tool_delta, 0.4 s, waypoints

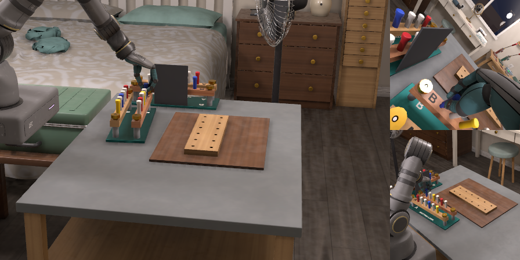R -141 563 1924, 4 100 -2, 100 -4 -6, 3, tips 13 32 104, 18 47 105, 3 49 105. Base. Camera 662, 1 34 94, 100 -2 0

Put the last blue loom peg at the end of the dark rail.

R500498509500500500497t501509497i500495498m500495498 B500500500
